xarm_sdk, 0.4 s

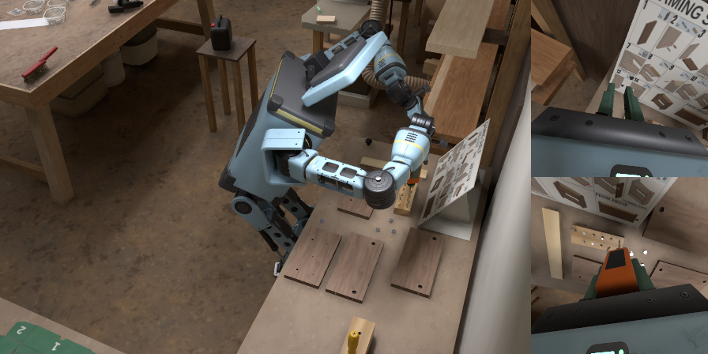R 494 -126 1009, 0 0 -100, 26 -97 0, 42. L 572 190 994, 71 0 -70, 1 -100 0, 18. Base. Camera 274 -1604 2312, -16 72 -68, 98 17 -5
right.set_servo_cartesian([493.9, -126.4, 1008.6, 179.9, -0.2, 15.0])
right.set_gripper_position(323)
left.set_servo_cartesian([572.4, 189.8, 993.8, 180.0, -45.4, 0.5])
left.set_gripper_position(136)
base.move(0.0, 0.0, 0.0)

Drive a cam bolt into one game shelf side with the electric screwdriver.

right.set_servo_cartesian([463.7, -125.0, 1042.3, 179.9, -0.3, 15.0])
right.set_gripper_position(246)
left.set_servo_cartesian([571.9, 189.9, 994.0, 179.9, -45.4, 0.5])
